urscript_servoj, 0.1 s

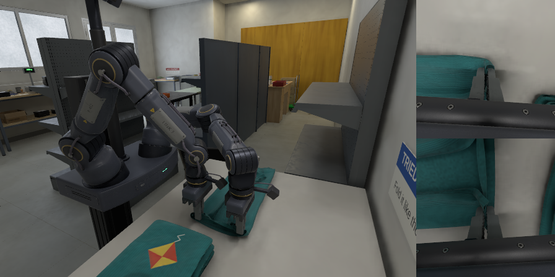R joints -16 46 -6 104 -25 37 33, 452 -114 825, 0 1 -100, 0 -100 -1, 4. L joints -17 90 49 35 -69 83 -132, 596 -115 825, 0 1 -100, 0 -100 -1, 4. Torso joints 503. Base. Camera 770 -631 1302, -44 83 -33, 89 46 -3
servoj([-0.2729, 0.7987, -0.0969, 1.8187, -0.4440, 0.6471, 0.5764]) # right
rq_move(245) # right
servoj([-0.2885, 1.5627, 0.8497, 0.6097, -1.2063, 1.4482, -2.3075]) # left
rq_move(246) # left
set_torso([0.503])
set_base([0.000, 0.000, 0.0000])

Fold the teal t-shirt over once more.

servoj([-0.2679, 0.7857, -0.1089, 1.8303, -0.4529, 0.6479, 0.5689]) # right
rq_move(241) # right
servoj([-0.3190, 1.5786, 0.8489, 0.5673, -1.2016, 1.4566, -2.3141]) # left
rq_move(255) # left
set_base([0.000, 0.000, 0.0003])
